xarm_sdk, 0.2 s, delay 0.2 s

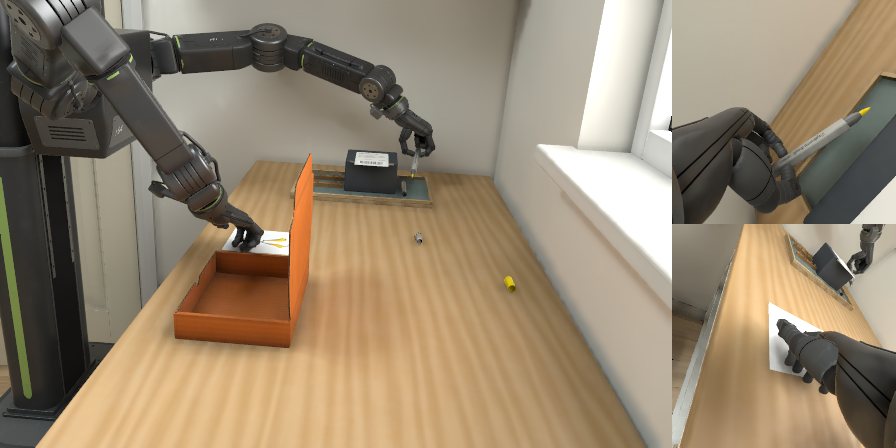R 388 -264 -1, 1 1 -100, 50 87 2, 0, tips 54 80 67, 19 67 89, 4 71 93, -11 66 89, -27 58 76. L 743 222 77, 9 13 -99, -99 16 -7, 3, tips 14 -27 90, 15 -49 92, 6 -36 56, -8 -35 51, -18 -34 46. Base. Camera 627 -1259 443, -5 94 -35, 100 7 5
right.set_servo_cartesian([388.3, -264.5, -1.3, 179.1, 0.2, 149.9])
right.set_gripper_position(0)
right.move_thumb(54.0, 80.5, 66.6)
right.move_index(19.5, 67.2, 88.6)
right.move_middle(4.1, 70.8, 92.9)
right.move_ring(-11.3, 65.8, 89.0)
right.move_little(-26.7, 57.7, 76.4)
left.set_servo_cartesian([742.8, 222.0, 77.1, -175.9, 8.2, -98.4])
left.set_gripper_position(33)
left.move_thumb(14.4, -26.8, 90.0)
left.move_index(15.2, -48.7, 91.9)
left.move_middle(5.6, -36.4, 56.1)
left.move_ring(-8.0, -34.6, 50.5)
left.move_little(-18.1, -34.0, 45.6)
base.move(0.0, 0.0, 0.0)

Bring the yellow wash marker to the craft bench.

right.set_servo_cartesian([388.2, -265.4, -5.9, 179.9, -0.1, 149.9])
right.move_thumb(54.6, 80.4, 66.0)
right.move_index(19.5, 67.1, 88.6)
right.move_middle(4.1, 74.8, 96.9)
right.move_ring(-11.4, 65.7, 88.9)
right.move_little(-27.0, 57.3, 76.6)
left.set_servo_cartesian([743.5, 221.1, 88.2, -176.1, 8.1, -98.4])
left.set_gripper_position(3)
left.move_thumb(15.1, -29.7, 88.9)
left.move_index(15.6, -45.5, 90.6)
left.move_middle(5.6, -36.7, 56.1)
left.move_ring(-8.0, -34.6, 50.6)
left.move_little(-17.9, -34.0, 45.2)
base.move(0.2, 0.1, 0.0)
